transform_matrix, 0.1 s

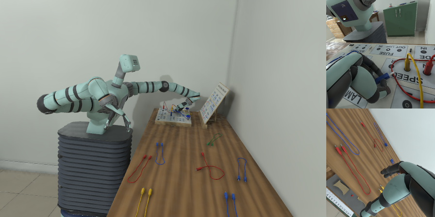R 245 -551 192, -1 -15 -99, 100 -1 -1, 81, tips 13 -10 103, 18 89 104, 3 90 105. L 524 451 43, -36 36 -86, 71 70 0, 1, tips 15 -27 90, 16 -44 92, 5 -37 55. Base. Camera 476 -1567 543, -3 97 -23, 100 5 7
right matrix: 0.008 1.000 -0.015 0.245 0.989 -0.010 -0.150 -0.551 -0.150 -0.013 -0.989 0.192; gripper: 0.081; thumb: 0.013 -0.010 0.103; index: 0.018 0.089 0.104; middle: 0.003 0.090 0.105
left matrix: -0.606 0.709 -0.360 0.524 0.609 0.705 0.364 0.451 0.512 0.002 -0.859 0.043; gripper: 0.001; thumb: 0.015 -0.027 0.090; index: 0.016 -0.044 0.092; middle: 0.005 -0.037 0.055
base: 0.000 0.000 0.000

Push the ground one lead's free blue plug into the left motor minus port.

right matrix: 0.008 1.000 -0.014 0.244 0.989 -0.010 -0.149 -0.551 -0.149 -0.012 -0.989 0.192
left matrix: -0.478 0.831 -0.284 0.522 0.713 0.556 0.426 0.443 0.512 0.001 -0.859 0.082; gripper: 0.000; thumb: 0.016 -0.039 0.083; index: 0.019 -0.030 0.082; middle: 0.005 -0.037 0.054
